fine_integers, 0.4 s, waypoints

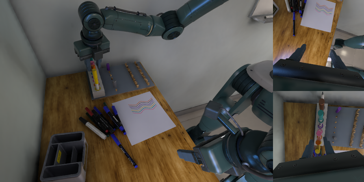R 520 -433 144, 5 -27 -96, -98 -19 0, 32. L 373 -1 131, 0 -50 -87, -100 2 -1, 80. Base. Camera 603 86 501, -34 -63 -70, -89 45 4
51960,-43264,14449,22750,-18804,3183,3181,37341,-67,13069,19084,-19456,5163,8000,0,0,0

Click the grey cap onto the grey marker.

46667,-42636,16138,22693,-18747,3207,3181,37342,-84,13078,19088,-19416,5070,8000,-51,-34,-1
